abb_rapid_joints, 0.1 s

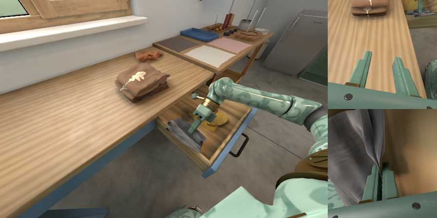R joints 41 71 -30 118 135 -91 -138, 427 -251 702, -18 63 -75, 22 -72 -66, 4. L joints 112 81 -67 105 -67 86 -88, 532 292 979, 22 -81 -54, -97 -12 -21, 35. Torso joints 102. Base. Head -26 49. Camera 258 -34 1126, 60 -29 -75, -43 -90 0
T_ROB_R: MoveAbsJ [40.5,70.5,-30.0,118.3,135.0,-91.2,-138.3], vmax, fine, tool0;
T_ROB_R: g_MoveTo 3.6;
T_ROB_L: MoveAbsJ [111.6,81.3,-67.3,104.9,-66.5,85.6,-88.4], vmax, fine, tool0;
T_ROB_L: g_MoveTo 34.7;
Set_torso [102.1];
Set_base [0.0,0.0,0.0];
Set_head [-25.7,48.6];

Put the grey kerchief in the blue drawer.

T_ROB_R: MoveAbsJ [39.4,70.7,-29.7,115.8,135.4,-91.7,-141.1], vmax, fine, tool0;
T_ROB_R: g_MoveTo 6.1;
Set_base [0.1,0.0,0.0];
